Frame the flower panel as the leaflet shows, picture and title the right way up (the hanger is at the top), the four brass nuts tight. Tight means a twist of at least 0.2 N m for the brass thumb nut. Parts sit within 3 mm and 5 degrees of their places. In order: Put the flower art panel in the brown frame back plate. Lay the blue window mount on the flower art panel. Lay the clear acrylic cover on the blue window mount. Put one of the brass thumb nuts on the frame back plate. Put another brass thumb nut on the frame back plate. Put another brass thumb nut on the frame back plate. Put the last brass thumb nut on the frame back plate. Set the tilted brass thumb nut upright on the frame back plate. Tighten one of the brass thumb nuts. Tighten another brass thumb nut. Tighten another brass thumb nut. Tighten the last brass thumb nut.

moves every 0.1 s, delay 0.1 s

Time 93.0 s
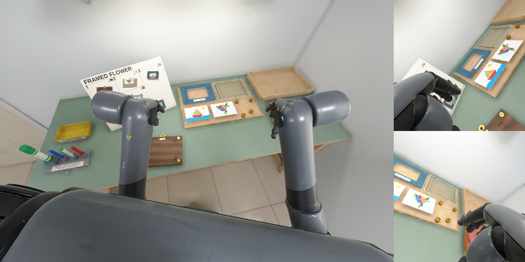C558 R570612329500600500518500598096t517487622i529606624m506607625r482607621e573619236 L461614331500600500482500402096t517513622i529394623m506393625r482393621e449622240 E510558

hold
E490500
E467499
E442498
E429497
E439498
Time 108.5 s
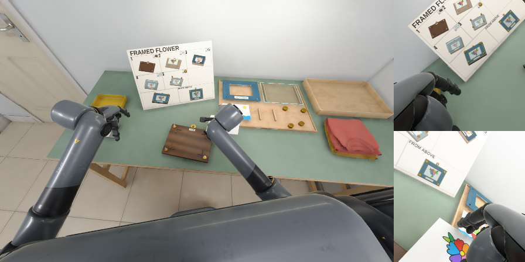C558 R526643352503600505518494598092t517493623i528600625m506603625r482603621e570620253 L423626338500600500497500400071t517513622i529395624m506456575r487460567e402609232 E491557

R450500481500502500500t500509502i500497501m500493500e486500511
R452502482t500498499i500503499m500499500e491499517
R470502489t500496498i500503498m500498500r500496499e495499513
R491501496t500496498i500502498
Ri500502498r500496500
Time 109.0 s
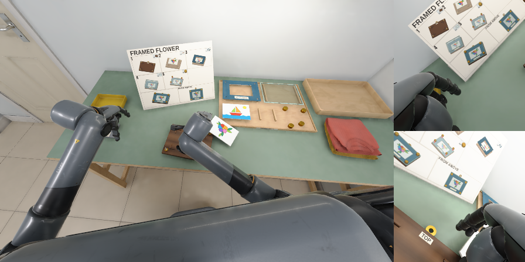C558 R504643344503600506521494598081t517499624i528596626m506597625r483601621e562621258 L423627338500600500497500400071t517513622i529395624m506456575r487460567e402609232 E491557

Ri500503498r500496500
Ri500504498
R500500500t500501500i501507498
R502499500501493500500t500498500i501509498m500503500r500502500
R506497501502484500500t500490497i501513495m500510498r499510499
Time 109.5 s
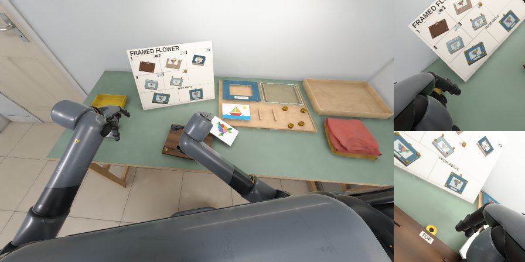C558 R504644344503600506519494598080t517499624i528595627m506595625r483596621e562621258 L423627338500600500497500400071t517513622i529395624m506456575r487460567e402609232 E491557

R509496502502477500500t500484495i502515494m500517496r499515497
R510495503503473500500t500484495i501513494m500515496r499515496
R511495502503470500500i501510495
R512495502503468500500i501507496e546481504
R512495503504466500500i501506497e549474509
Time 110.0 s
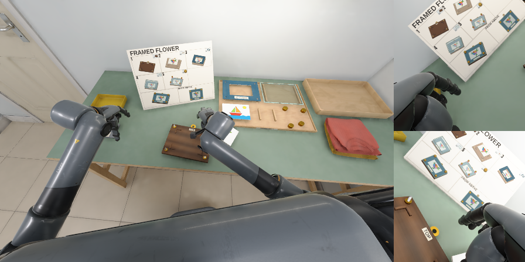C558 R509641345500599511472490595096t517480618i529609622m506613621r481613617e579617257 L423627338500600500497500400071t517513622i529395624m506456575r487460567e402609232 E491557

R513496503504464500500m500501500
R513496503504462500500
R514496503504461500500
R514498503503462500500
R514499504503463500500
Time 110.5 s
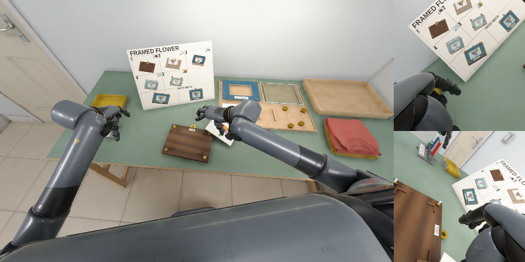C558 R516640347492598515417485554096t517480618i530610622m506615621r481614617e604597265 L423627338500600500497500400071t517513622i529395624m506456575r487460567e402609232 E491557

R514499505503464500500e513459529
R515499506503464500500e501477524
R514499505503463500500e492491522
R514499504503462500500e486500523
R513500504502463500500
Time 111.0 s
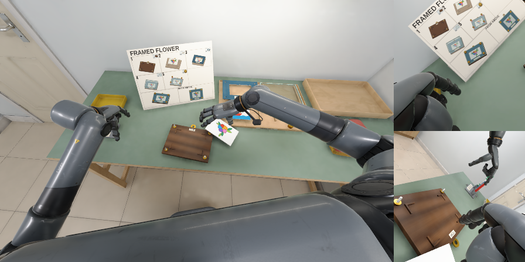C558 R524639349482598513402484488096t517480618i530610622m506615621r481614617e610580279 L423627338500600500497500400071t517513622i529395624m506456575r487460567e402610232 E491557

R512501504502464500500
R512501505503466499500
R511502504503469499500
R510502503502472499500
R509502503502475499500
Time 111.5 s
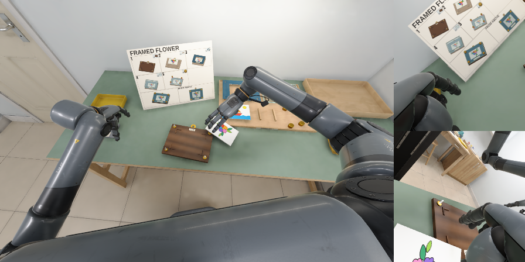C558 R530640351476597506428487432096t517480618i530610622m506615621r481614617e601581292 L423626338500600500497500400071t517513622i529395624m506456575r487460567e402609232 E491557

R507502503501480499500
R503501501500489499500
R501500500
R501500500500500499500
hold
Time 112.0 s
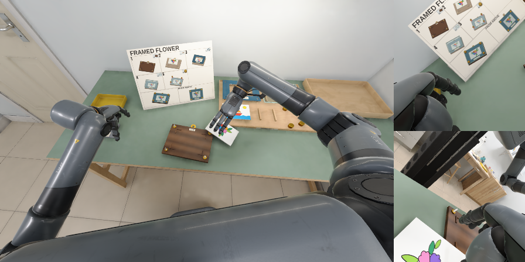C558 R533640352476597502446488417096t517480618i530610622m506615621r481614617e595581297 L423626338500600500497500400071t517513622i529395624m506456575r487460567e402609232 E491557

R500500500
Rt500501500i500503498m500499501r500499501
R499508501t500499499i501505497m500501499r500502499
R498517502500500499500i501505497
R498521503i501505497
R498520503499501499500i500504497
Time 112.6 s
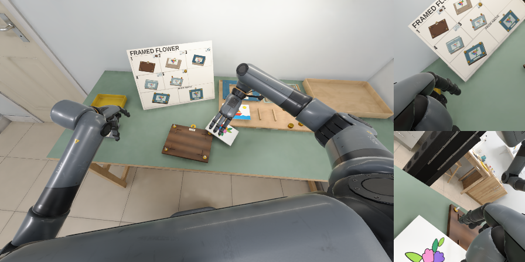C558 R532644352477597502446489417096t517479618i530611621m506615620r481615616e593582298 L423626338500600500497500400071t517513622i529395624m506456575r487460567e402609232 E491557

R499516502i500504497
R499511502500500499500i500504497
R499505501i500504497
Ri500504497
R500500500i500504497
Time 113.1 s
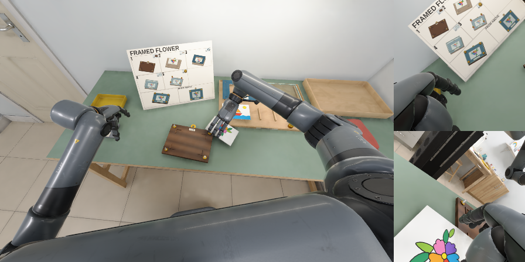C558 R532651353479598501445489417096t517479617i530611621m506615620r481616616e589584299 L423626338500600500497500400071t517513622i529395624m506456575r487460567e402609232 E491557

Ri500504497
Ri500504497
R498504499499500498500i500504497
R497508499498500496500i500504497
R497510499498500497500i500504497
R497510500i500504497
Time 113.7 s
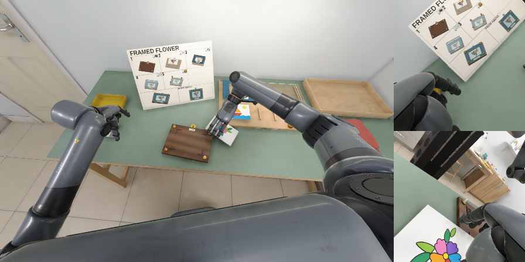C558 R531653353481598499445489417096t517479617i530611621m506615620r481616616e587585300 L423626338500600500497500400071t517513622i529395624m506456575r487460567e402609232 E491557

R498508500i500504497
R499505500i500504497
R499503500i500504497
Ri500504497e499497503
Ri500504497
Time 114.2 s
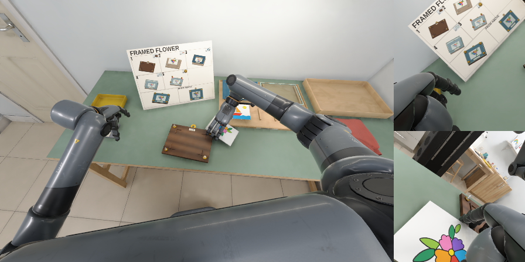C558 R530657353482598499445489417096t517479617i530612621m506615620r481616616e585586301 L423626338500600500497500400071t517513622i529395624m506456575r487460567e402609232 E491557

Ri500504497
Rt500502501i500501500m500499501r500498501
Rt500508504i499488503m500493504r501493504
Rt500512506i498483504m500488505r501488505
Rt500512506i499487503m500488504r501489504
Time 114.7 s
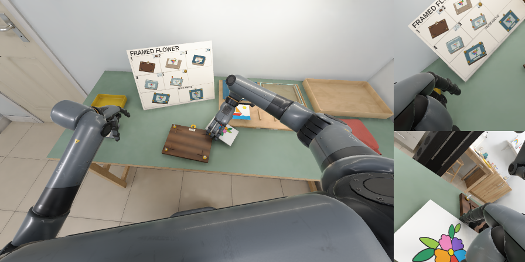C558 R530657353482598499445489417096t516480618i529609622m506614621r481613617e585586301 L423627338500600500497500400071t517513622i529395624m506456575r487460567e402609232 E491557

Rt501494497i500497501m500489501r501490502
R500501500499500500500t501492495m500494500
Rt501493496m500495500r500501500
Rt500496498i500496501m500499500r500499500
Rt499502501i500495501m500499500r500499500
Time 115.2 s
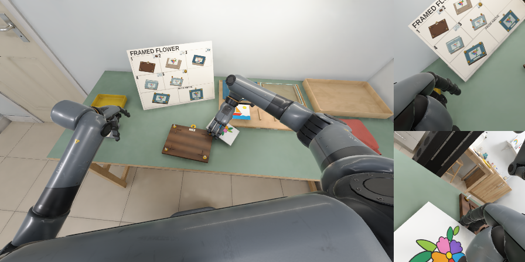C558 R530657353483598498445489417096t517474615i529601624m506599624r482602621e585586301 L423627338500600500497500400071t517513622i529395624m506456575r487460567e402610232 E491557

Rt499506503m500499500r500499500
Rr500499500
Rt500502502i500496501r500498500
Ri500495501m500499500
Rr500497501
